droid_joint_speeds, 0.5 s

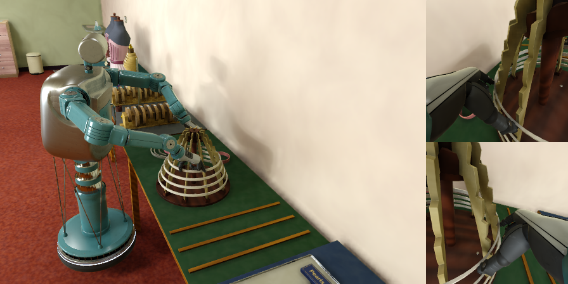R joints 96 56 -108 87 -101 30 -133, 606 -287 165, 0 34 -94, 100 -2 0, 68, tips 15 -8 123, 16 107 123, 6 43 74. L joints 93 13 -103 78 52 -47 90, 611 -30 165, -1 -34 -94, -100 1 1, 70, tips 16 10 122, 16 -107 123, 6 -43 75. Torso joints 278. Base. Camera 658 -1591 950, 3 90 -44, 100 -1 4

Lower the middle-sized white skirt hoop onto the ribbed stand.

[0.04, 0.10, 0.03, 0.03, 0.13, 0.05, -0.16, 0.31, 0.000, 0.000, 0.000, -0.001, -0.003, 0.001, 0.000, 0.000, 0.000, 0.02, 0.14, 0.01, 0.14, -0.01, -0.01, -0.01, 0.29, -0.002, 0.000, -0.002, -0.003, 0.003, 0.002, 0.000, 0.000, 0.000, 0.000, 0.000, 0.000, 0.000]
